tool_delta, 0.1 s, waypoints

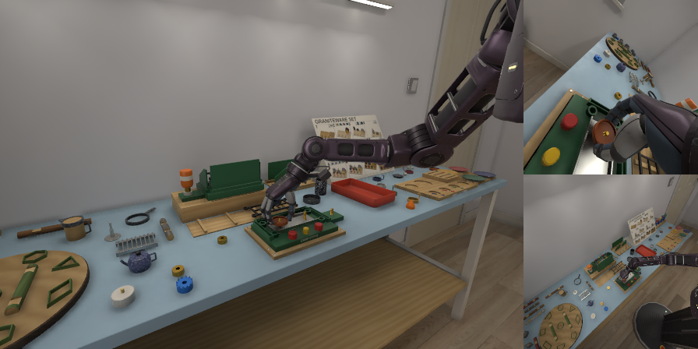R 44 305 604, 0 100 0, -97 0 -26, 37, tips 14 14 105, 20 63 105, 6 64 105, -9 36 47, -19 35 42. Base. Camera 355, 0 29 96, 100 1 0

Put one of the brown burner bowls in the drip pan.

R501500512500500500485t500515497i499492499m500493498r500500500l501499501 B500500500
